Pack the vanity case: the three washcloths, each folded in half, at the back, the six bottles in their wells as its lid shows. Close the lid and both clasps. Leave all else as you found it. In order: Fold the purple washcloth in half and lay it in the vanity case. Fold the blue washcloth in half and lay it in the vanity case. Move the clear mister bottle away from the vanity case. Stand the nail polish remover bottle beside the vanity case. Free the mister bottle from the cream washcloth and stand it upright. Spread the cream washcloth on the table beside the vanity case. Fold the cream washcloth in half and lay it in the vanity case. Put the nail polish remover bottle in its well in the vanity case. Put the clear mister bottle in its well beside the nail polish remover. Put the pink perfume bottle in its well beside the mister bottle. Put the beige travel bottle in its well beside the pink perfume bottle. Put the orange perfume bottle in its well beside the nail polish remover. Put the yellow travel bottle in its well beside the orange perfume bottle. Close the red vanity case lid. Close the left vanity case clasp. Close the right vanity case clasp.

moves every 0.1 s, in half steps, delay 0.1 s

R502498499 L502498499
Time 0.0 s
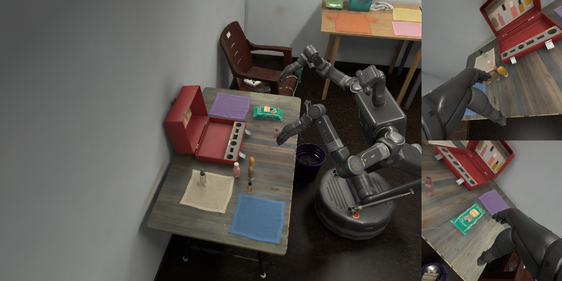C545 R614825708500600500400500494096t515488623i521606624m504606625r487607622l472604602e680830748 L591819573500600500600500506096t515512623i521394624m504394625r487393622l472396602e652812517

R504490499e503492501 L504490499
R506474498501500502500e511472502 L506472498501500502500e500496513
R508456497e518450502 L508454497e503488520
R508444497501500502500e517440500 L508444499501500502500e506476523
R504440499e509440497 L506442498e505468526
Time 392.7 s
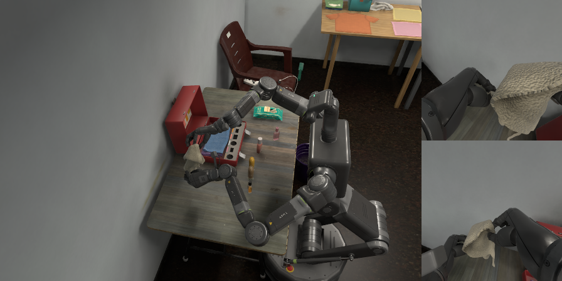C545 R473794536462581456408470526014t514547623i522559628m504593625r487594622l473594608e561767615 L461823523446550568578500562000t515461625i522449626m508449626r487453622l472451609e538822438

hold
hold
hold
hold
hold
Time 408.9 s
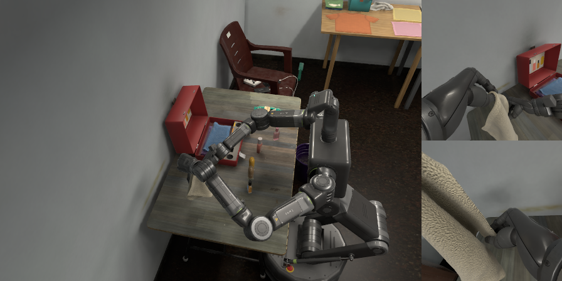C545 R465840517480553418403500524001t515535626i522552626m503551627r487547622l473550610e556811606 L467790511505584554588522458000t515460625i521449626m508449626r487453622l472451609e536795429

Rt505544478i497480490m502485492
Rt507549471i498475487m502483490
hold
Ri497476487
hold
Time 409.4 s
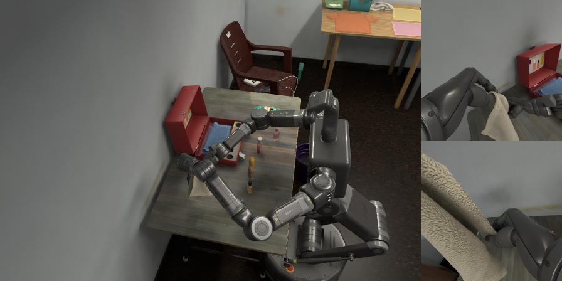C545 R465840517480553418403500524000t516539625i521552626m503552628r487547622l473549610e556811606 L467790511505584554588522458000t515460625i521449626m508449626r487453622l472451609e536795429

hold
hold
hold
hold
hold
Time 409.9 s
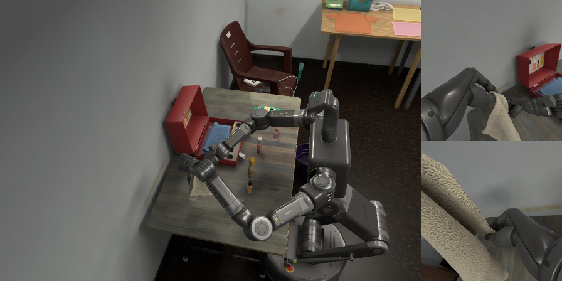C545 R465840517480553418403500524000t517541625i522553626m504550627r487547622l473549610e556811606 L467790511505584554588522458000t515460625i521449626m508449626r487453622l472451609e536795429

hold
hold
hold
hold
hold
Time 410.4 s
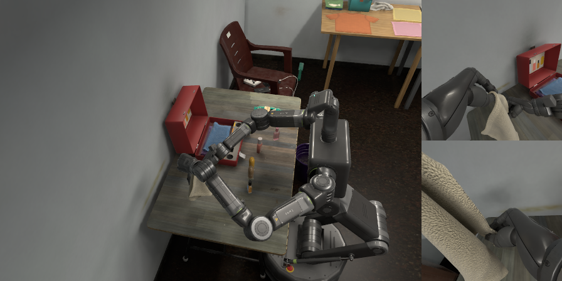C545 R465840517480553418403500524000t517541625i522553626m504550627r487547622l473549610e556811606 L467790511505584554588522458000t515460625i521449626m508449626r487453622l472451609e536795429

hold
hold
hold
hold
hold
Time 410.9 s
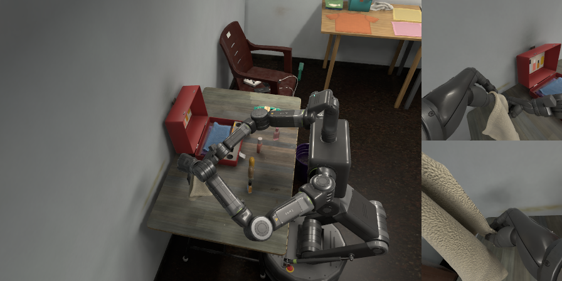C545 R465840517480553418403500524000t517541625i522553626m504550627r487547622l473549610e556811606 L467790511505584554588522458000t515460625i521449626m508449626r487453622l472451609e536795429

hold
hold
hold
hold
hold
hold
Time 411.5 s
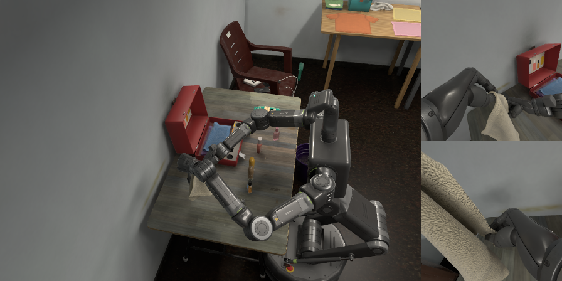C545 R465840517480553418403500524000t517541625i522553626m504550627r487547622l473549610e556811606 L467790511505584554588522458000t515460625i521449626m508449626r487453622l472451609e536795429

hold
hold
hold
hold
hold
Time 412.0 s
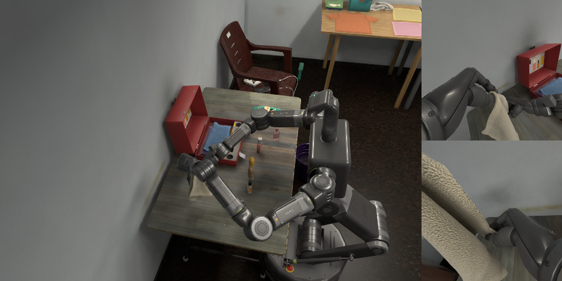C545 R465840517480553418403500524000t517541625i522553626m504550627r487547622l473549610e556811606 L467790511505584554588522458000t515460625i521449626m508449626r487453622l472451609e536795429

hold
R504496505
R505494509504500501500 L504496501498498501500
R507492514509502501500 L504496499496496501500
R512490521513502500500 L505496496497496503500
R516488528515502499500 L507498495494494502500
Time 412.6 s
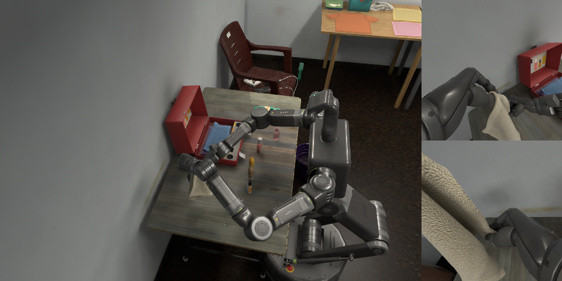C545 R466839519479556420403499524000t517541625i522553626m504550627r487547622l473549610e557810607 L467790511504585553588522459000t515460625i521449626m508449626r487453622l472451609e536794429

R516486535519502500500 L506498494492492503500
R517484536521502499500e502466525 L506498494492492503500
R518482538521502499500e504462524 L506502492492494503500
R519482536519502500500e506466523 L505504490492494503500
R519480536519502500500e505468521 L505504490492492503500
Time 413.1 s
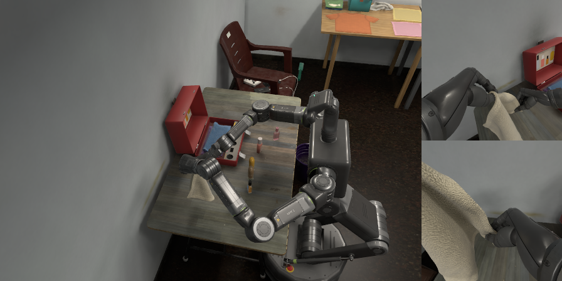C545 R470836529478569431404495526000t517541625i522554626m504549627r487547622l473549610e558803614 L467791508498588548590522463000t515460625i521449626m508449626r487453622l472451609e537793427

R518480538518502498500e505468521 L505508490492492503500
R516474535516502499500e507466519 L506508492492494503500
R516472535517502500500 L503512490492494501500
R517472532517502500500 L504514492492494501500
R516472533519502500500 L504516494492494503500
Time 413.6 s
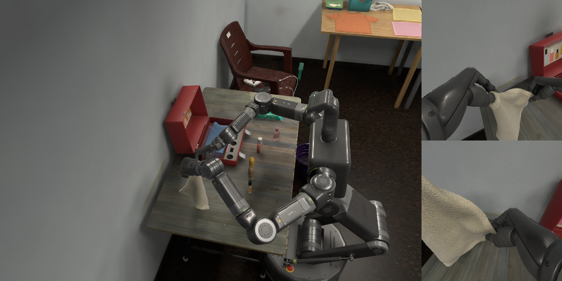C545 R474830539477580445404491527000t517541625i522554626m504549626r487547622l473549610e560793620 L468795505494591541593521468000t515460625i521449626m508449626r487453622l472451609e539793424

R515468531519502500500 L504516494492494503500
R516468528516502499500 L505516496492494503500
R516466528518502498500 L506518498492492503500e504498494
R516466528519502500500 L507520502492492503500
R517464526519502500500 L507520502492492503500
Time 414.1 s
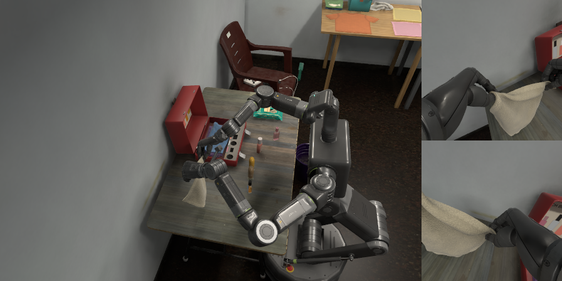C545 R477823547476588459405487527000t517541625i522554626m504549626r487547622l473549610e562786623 L468800503490593535594521472000t515460625i521449626m508449626r487453622l472451609e540793423

R515464524521504499500 L508522504492492503500
R514462523521504499500e505454496 L508524506490492501500
R515462520521502499500e504454492 L510524509490492501500
R515464518523502498500e503460490 L509520514491492503500
R512470517521502499500e501472489 L509516514492492503500
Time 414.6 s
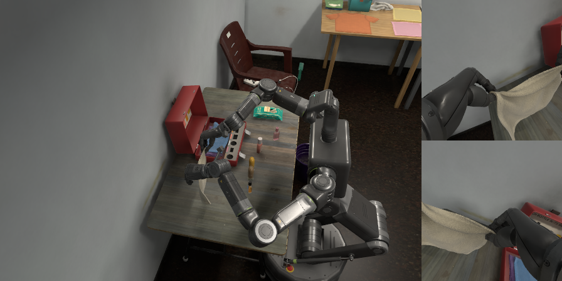C545 R481814554476595479405482527000t517541625i522554626m504548626r487547622l473549610e563774622 L470807505485595526595521478000t515460625i521449626m508449626r487453622l472451609e540795424

R511474513517502500500 L508512510494494502500
R507482508511502501500 L506506506494496502500
R506490504506502500500 L506506504
R504494505 L503502503498498501500
hold
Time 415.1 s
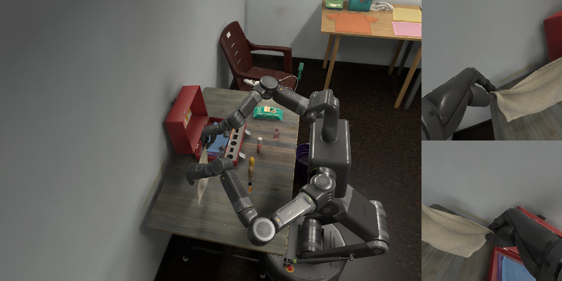C545 R483810556476596489406479527000t517541625i522554626m504547625r487547622l473549610e564770621 L471810506483596522596521481000t515460625i521449626m509449626r487453622l472451609e539795425

hold
hold
R503496501
hold
hold
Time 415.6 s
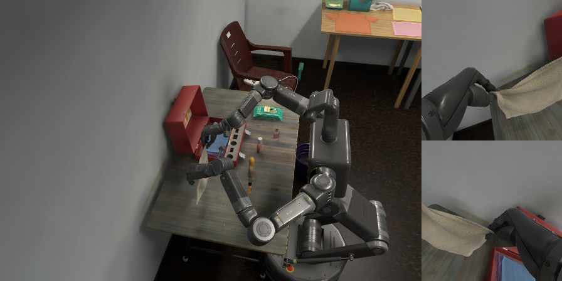C545 R483810556476596488406479527000t517541625i522554626m504547625r487547622l473549610e564770621 L471810506483596522596521481000t515460625i521449626m509449626r487453622l472451609e539795425

hold
hold
hold
hold
hold
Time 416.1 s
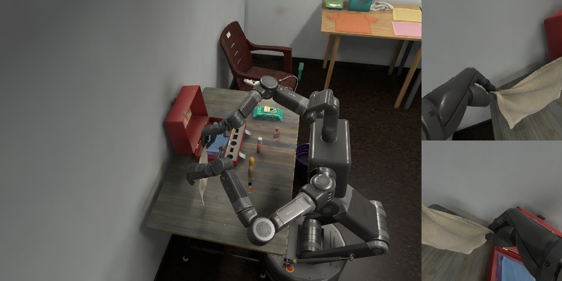C545 R483810556476596488406479527000t517541625i522554626m504547625r487547622l473549610e564770621 L470810506483596522596521481000t515460625i521449626m509449626r487453622l472451609e539795425

hold
hold
hold
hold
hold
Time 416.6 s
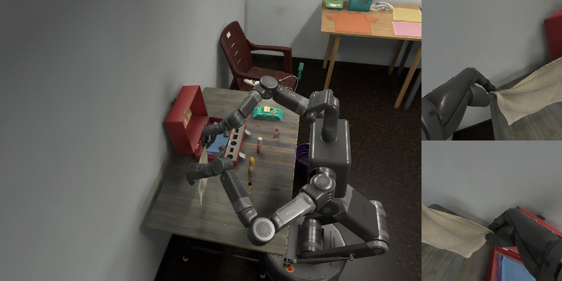C545 R483810556476596488406479527000t517541625i522554626m504547625r487547622l473549610e564770621 L470810506483596522596521481000t515460625i521449626m509449626r487453622l472451609e539795425

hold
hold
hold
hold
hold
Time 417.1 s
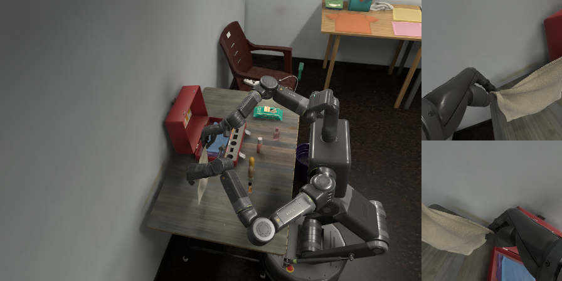C545 R483810556476596488406479527000t517541625i522554626m504547625r487547622l473549610e564770621 L470810506483596522596521481000t515460625i521449626m509449626r487453622l472451609e539795425

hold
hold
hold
R505498502 L504496501
R509498501 L508498499
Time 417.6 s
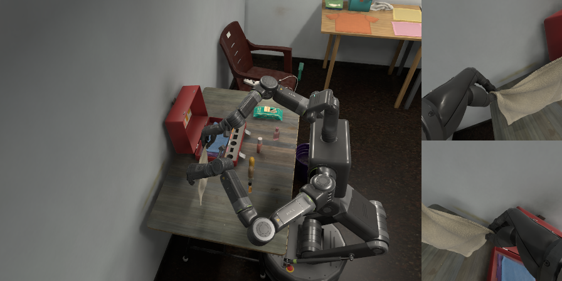C545 R483810556476596488406479527000t517541625i522554626m504547625r487547622l473549610e564770621 L471810506483596522596521481000t515460625i521449626m509449626r487453622l472451609e539795425

R516498499 L516498497499500498500
R522498497499498498500 L522500497
R528498496 L528498495
R532500495499500498500 L532500493499502498500
R536500494499500496500 L535500492499502496500
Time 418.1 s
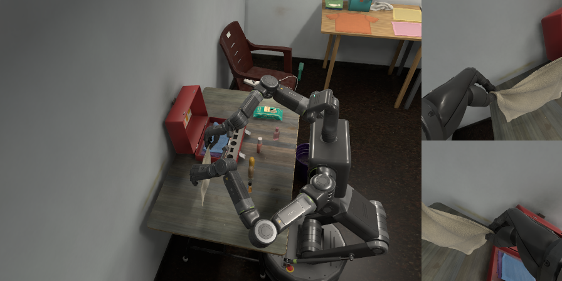C545 R487810555477596488405480526000t517541625i522554626m504547625r487547622l473549610e564770622 L475810505484596522596520481000t515460625i521449626m509449626r487453622l472451609e540795423

R537502491 L538500493
R536502494e506492506 L538500493497500497500
R536500494499498498500 L536500494
R536500494499498496500 L536500494499500496500e513492483
R538500493499500496500 L538500493
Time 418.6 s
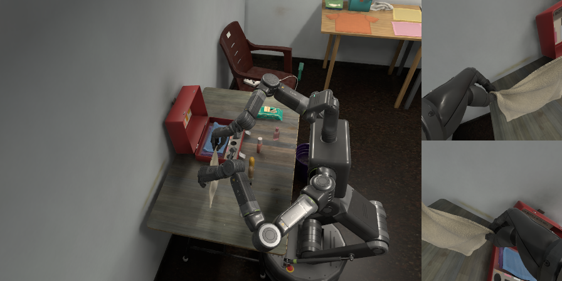C545 R497811552479597487405483525000t517541625i522554626m504547625r487547622l473549610e566768624 L485811503487597521597517480000t515460625i521449626m509449626r487453622l472451609e544795418

R538502493499500496500 L537500491499502496500
R537502491 L536502494
R533502493499498496500 L534504495499500496500
R530506496 L532508495
R525514498 L526514495
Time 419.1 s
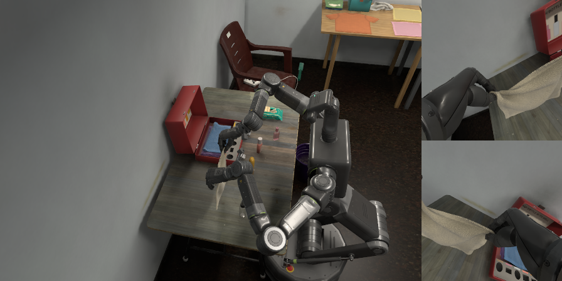C545 R506813550482597486404486525000t517541625i522554626m504547625r487547622l473549610e567768625 L495813501490597520597514480000t515460625i521449626m509449626r487453622l472451609e547794414

R518522498 L518520496
R510526499e498506501 L508526499499502498500
R503530501 L501530502
R495528504501500502500 L495528504501500502500
R489528506 L489528504499498504500
